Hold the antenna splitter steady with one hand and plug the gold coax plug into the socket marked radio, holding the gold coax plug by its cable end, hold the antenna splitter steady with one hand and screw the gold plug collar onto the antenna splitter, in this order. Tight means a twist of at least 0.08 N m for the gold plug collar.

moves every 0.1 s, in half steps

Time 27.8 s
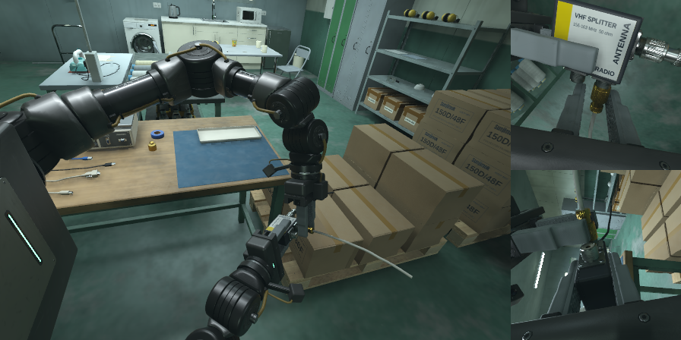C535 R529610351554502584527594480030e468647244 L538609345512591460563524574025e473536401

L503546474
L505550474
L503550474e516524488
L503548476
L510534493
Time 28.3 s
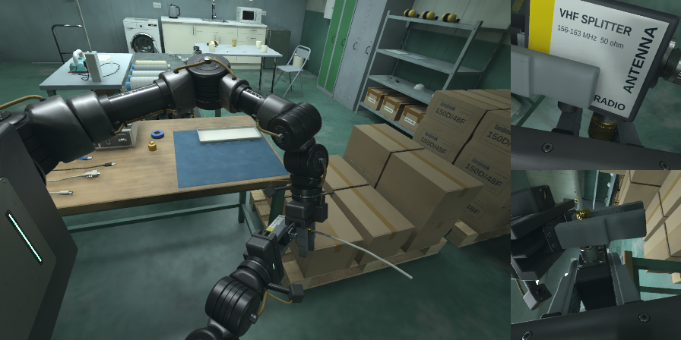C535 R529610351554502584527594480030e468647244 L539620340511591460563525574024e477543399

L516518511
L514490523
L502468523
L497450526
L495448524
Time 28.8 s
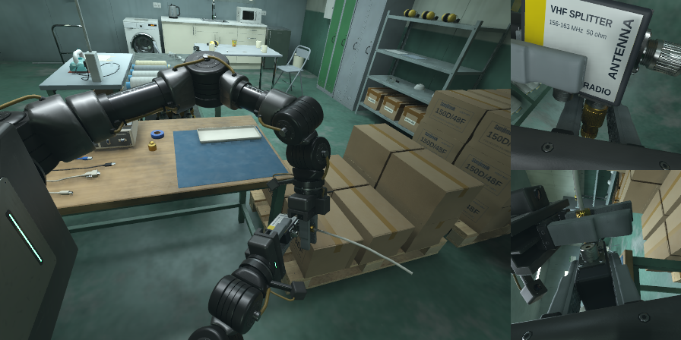C535 R529610352553502585528594480030e469646245 L541615345512591460563525574025e477541399

L495448526
L496452522
L490464507
L482480489
L486508477
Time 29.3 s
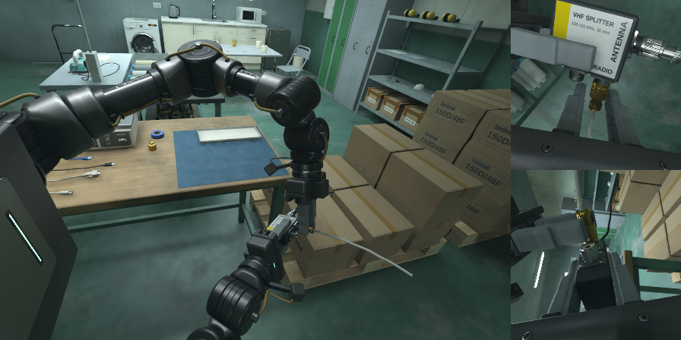C535 R529610351554502584528594480030e469647244 L538607346512591460563524574024e473536401

L497532474
L503548474
L505550474
L503548474e516526488
L503546476e516524486
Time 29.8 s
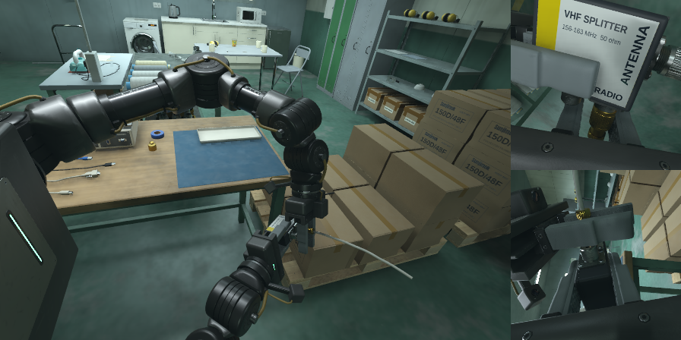C535 R529610351554502584527594480030e468647244 L539618341512591460563525574025e477542399

L510534493e511516491
L516518511
L512490522
L502468523
L497452526
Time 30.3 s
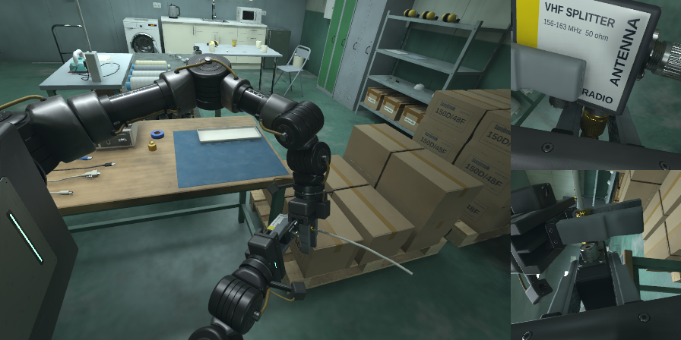C535 R529610352553502585528594480030e469646245 L541618344512591460563525574025e477542398

L495448526
L495448526
L496452522
L490464505
L483482487
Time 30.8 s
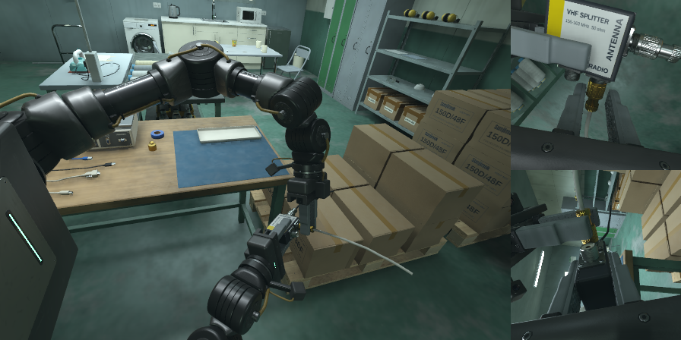C535 R529610352554502584528594480030e469646245 L539608347512591460563525574024e474536401

L486510477
L497536474
L502552471
L506556473
L511540491
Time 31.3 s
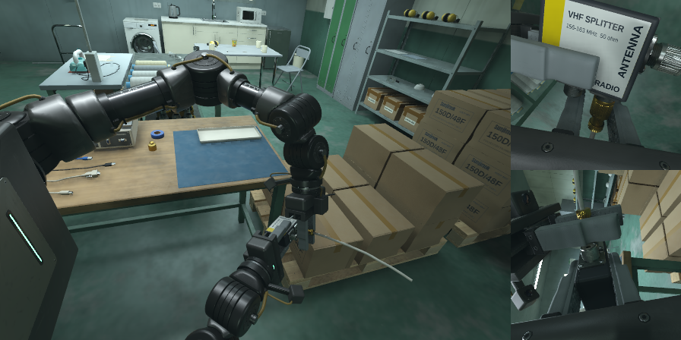C535 R529610351554503584527594480030e468647244 L539616342512591460563524574024e476541400

L516522509
L512488524e496486501
L501464525
L496446528
L493446525
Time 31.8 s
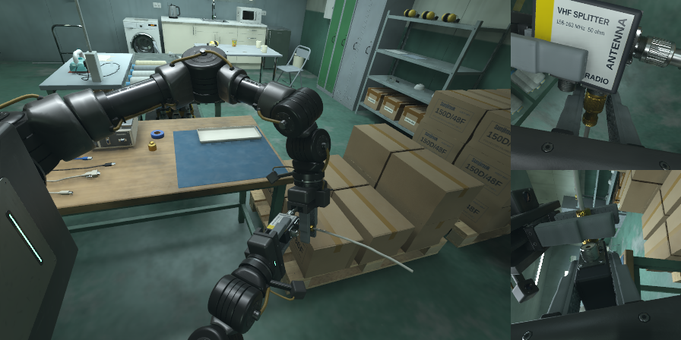C535 R529609352553502585528594480030e470646245 L540612346512591460563525574024e475539400

L494462513
L492484498
L493496494
hold
hold
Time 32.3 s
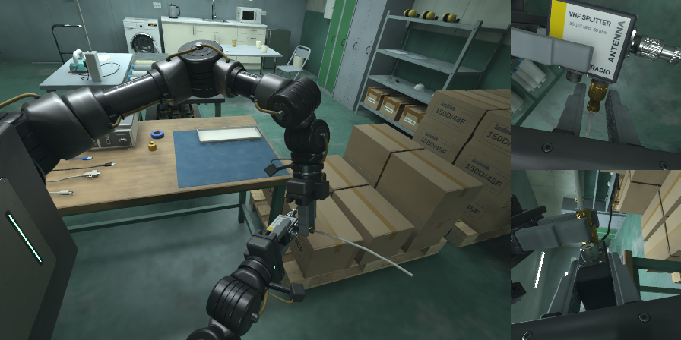C535 R529610351554502584527594480030e469647244 L539608347512591460563525574024e474536401

hold
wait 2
L500500500510496493500
L500500500523490484500
L500498500529488479500
L500498500529488479493
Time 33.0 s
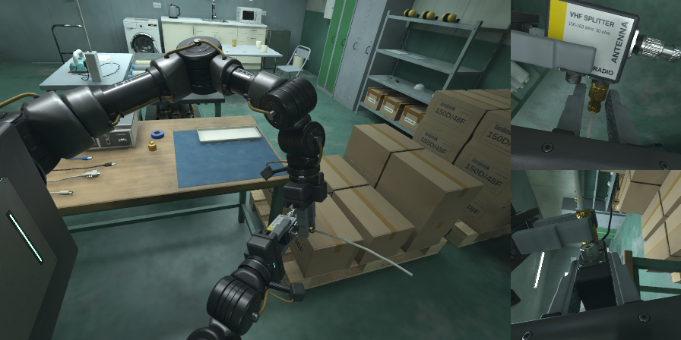C535 R529610352554502584528594480030e469647244 L539608347521593471560510579024e473534401

L502500501518492487500
L502500501508496494493
L500500500500500500493
hold
L498498499500500500493
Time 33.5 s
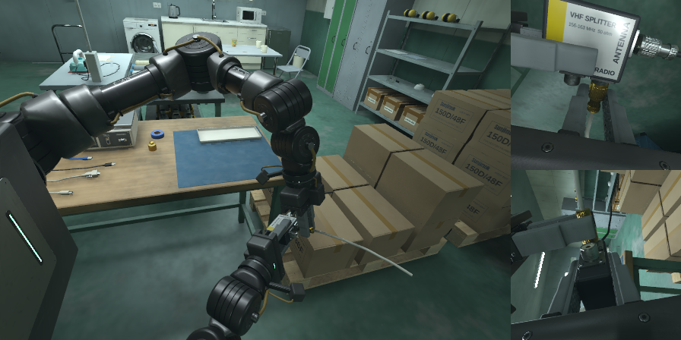C535 R529610352554502584528594480030e469647245 L539608347528594480558501582017e473532400

hold
hold
L500500500
hold
hold
hold
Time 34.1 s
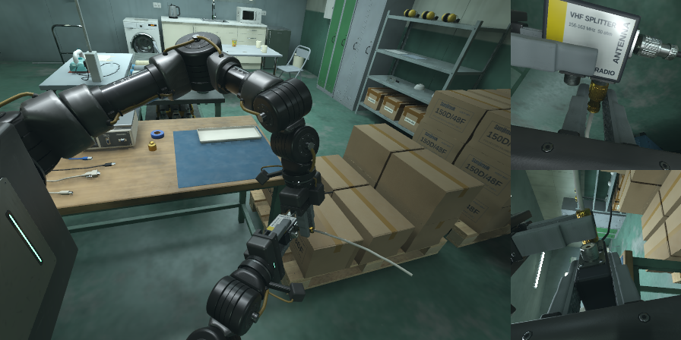C535 R529610352554502584528594480030e469647244 L539608347528594480558500582017e473532400

L499498498490504507500
L499498498479510515500
L497500497464516525500
L497500497453520532500
L495500495448524537500
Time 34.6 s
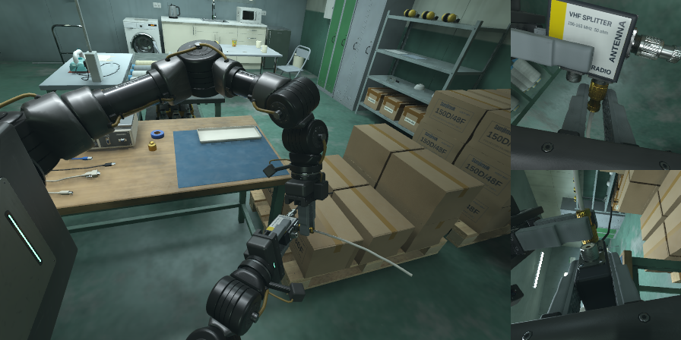C535 R529610352554503584527594479030e469647245 L539608347511590458563527573018e474537401

L495498495450524536500
L496498493458520530500
L498498493469514520500
L497498495484506512500
L498498499495502505500
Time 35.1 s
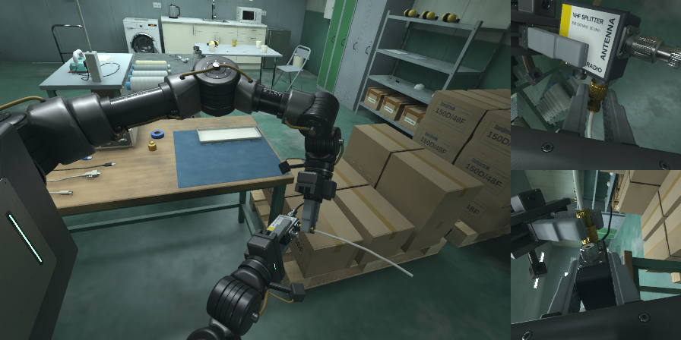C535 R529610351554503584527594480030e469647245 L538608346484572432562560550017e482543391

hold
L498500499
hold
hold
L498500499495502505490
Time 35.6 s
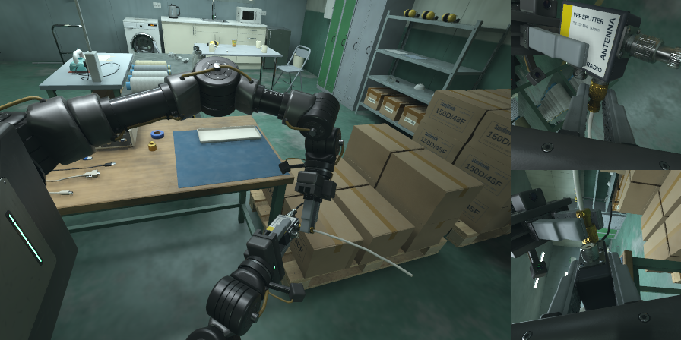C535 R529610351554502584527594480030e468647245 L538608346484572432562561550017e483543391

L498500499490504507500
L499500498482508512500e520510466
L499498498477510514500
L499498498479510515500
L497498497484508512500
